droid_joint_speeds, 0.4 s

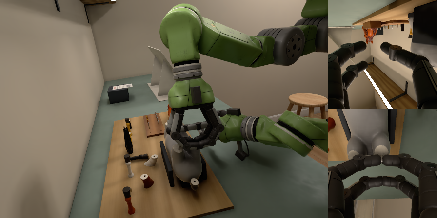R joints -8 9 65 37 145 134 -28, 581 -63 113, 5 25 -97, -99 15 -1, 0, tips 19 -8 130, 18 7 130, -18 5 129, -18 -5 129. L joints -30 3 3 92 74 -50 -143, 492 -215 80, 37 -90 -22, 93 37 7, 21, tips 18 4 145, 18 -33 147, -18 -33 146, -18 106 126. Torso joints 689. Base. Camera 733 260 359, -24 -89 -38, -94 31 -12

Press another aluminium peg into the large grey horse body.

[0.00, 0.01, 0.06, -0.02, -0.05, 0.07, -0.04, 1.00, 0.002, -0.052, 0.038, -0.003, 0.075, 0.066, 0.000, 0.070, 0.063, 0.000, -0.070, 0.061, 0.00, -0.01, 0.00, 0.01, 0.00, 0.00, 0.00, 0.83, 0.000, 0.000, 0.000, 0.000, 0.000, 0.000, 0.000, 0.000, 0.000, 0.000, 0.000, 0.000, 0.000, 0.000, 0.000, 0.000]
